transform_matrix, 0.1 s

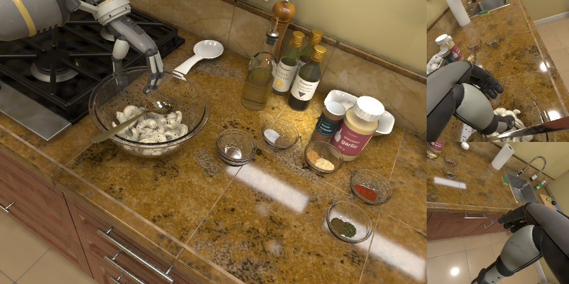R 360 58 1336, 0 0 -100, 100 0 0, 81, tips 13 -10 103, 18 89 104, 3 90 105, -11 90 102, -24 88 86. L 448 606 1107, -16 -33 -93, -91 41 1, 36, tips 12 -15 104, 18 -64 105, 4 -64 106, -10 -64 102, -23 -66 92. Camera 419 105 1522, 25 62 -74, 96 -24 13
right matrix: -0.001 1.000 0.001 0.360 1.000 0.001 -0.001 0.058 -0.001 0.001 -1.000 1.336; gripper: 0.081; thumb: 0.013 -0.010 0.103; index: 0.018 0.089 0.104; middle: 0.003 0.090 0.105; ring: -0.011 0.090 0.102; little: -0.024 0.088 0.086
left matrix: -0.379 -0.912 -0.157 0.448 -0.849 0.410 -0.333 0.606 0.368 0.007 -0.930 1.107; gripper: 0.036; thumb: 0.012 -0.015 0.104; index: 0.018 -0.064 0.105; middle: 0.004 -0.064 0.106; ring: -0.010 -0.064 0.102; little: -0.023 -0.066 0.092

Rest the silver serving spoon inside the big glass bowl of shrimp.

right matrix: 0.000 1.000 -0.001 0.361 1.000 0.000 0.000 0.057 0.000 -0.001 -1.000 1.335
left matrix: -0.378 -0.913 -0.153 0.431 -0.847 0.408 -0.341 0.585 0.373 0.001 -0.928 1.125; index: 0.017 -0.063 0.105; middle: 0.004 -0.063 0.106; ring: -0.011 -0.063 0.102
